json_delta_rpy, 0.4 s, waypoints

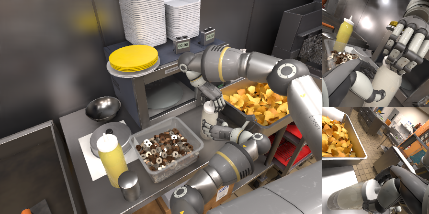R 638 -244 214, 2 1 -100, -84 -54 -2, 49, tips 15 8 104, 17 69 105, 3 69 105, -11 63 102, -24 65 92. L 619 -242 148, 87 -39 -30, -41 -91 0, 41, tips 13 -17 104, 17 -74 105, 2 -68 105, -10 -67 102, -23 -69 91. Camera 179 210 741, 69 -35 -64, -50 -86 -7

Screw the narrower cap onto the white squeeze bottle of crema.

{"right": {"position": {"x": -1.7, "y": -0.3, "z": -1.3}, "rotation": {"roll": -0.2, "pitch": 0.8, "yaw": 0.4}, "grip": 0.42, "thumb": {"thumb_x": -2.7, "thumb_y": 37.6, "thumb_z": -10.2}, "index": {"index_x": -0.9, "index_y": -21.2, "index_z": -4.3}, "middle": {"middle_x": 0.7, "middle_y": -10.4, "middle_z": -2.7}, "ring": {"ring_x": 0.5, "ring_y": -3.3, "ring_z": -0.2}, "little": {"little_x": 0.1, "little_y": -0.1, "little_z": 0.0}}, "left": {"position": {"x": -0.2, "y": -0.2, "z": 0.2}, "rotation": {"roll": 0.0, "pitch": -0.1, "yaw": -0.1}, "grip": 0.31, "thumb": {"thumb_x": -0.5, "thumb_y": -7.9, "thumb_z": -0.9}, "index": {"index_x": 0.7, "index_y": 2.6, "index_z": 0.0}, "middle": {"middle_x": 1.0, "middle_y": 4.3, "middle_z": 0.0}, "ring": {"ring_x": 0.0, "ring_y": 0.8, "ring_z": 0.1}, "little": {"little_x": 0.0, "little_y": 2.9, "little_z": 0.0}}}
